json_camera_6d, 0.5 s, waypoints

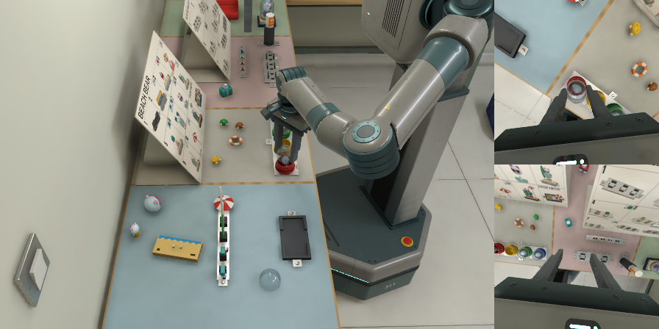R 2 -467 1568, -1 70 72, 0 -72 70, 68. L 115 -35 1418, -1 69 72, -72 -50 47, 49. Base. Camera 1061, 1 -69 -72
{"right": {"position": [0.002, -0.467, 1.568], "rotation": [-1.000, -0.004, -0.010, -0.004, -0.719, 0.695], "gripper": 0.068}, "left": {"position": [0.115, -0.035, 1.418], "rotation": [-0.689, 0.518, -0.507, -0.725, -0.500, 0.474], "gripper": 0.049}, "base": [0.000, 0.000, 0.000]}

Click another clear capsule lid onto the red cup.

{"right": {"position": [0.003, -0.467, 1.568], "rotation": [-1.000, -0.002, -0.015, -0.009, -0.715, 0.699], "gripper": 0.068}, "left": {"position": [0.115, -0.015, 1.439], "rotation": [-0.690, 0.517, -0.507, -0.724, -0.502, 0.474], "gripper": 0.044}, "base": [0.000, 0.000, 0.000]}
